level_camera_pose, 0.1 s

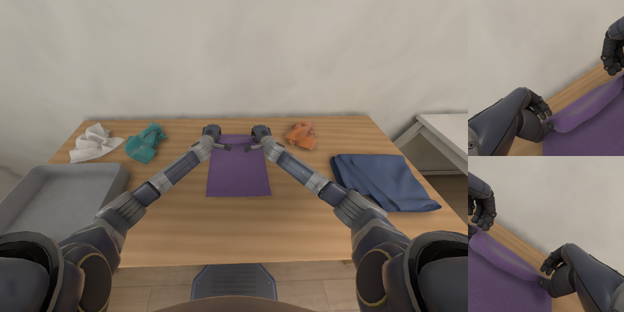R 104 579 579, -16 85 50, -8 -52 85, 10, tips 15 36 124, 21 60 125, 4 60 125, -12 59 121, -28 60 109. L -81 578 584, 14 85 51, -6 52 -85, 9, tips 15 -36 124, 21 -59 125, 4 -60 125, -12 -59 122, -28 -60 109. Base. Head 0 52. Camera 1427, 0 79 62, 100 0 0
R526645395484585550492448585010t500500500i500500500m500500500r500500500l500500500 L480645396514585551494552415009t500500500i500500500m500500500r500500500l500500500 B500500500 E500500

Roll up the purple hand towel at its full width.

R526641394485587546491452587025t500489500i500508500m500508500r500510500l500510500 L480641395514587547493548412027t501512501i499490500m500491500r500491500l500492500 E501500
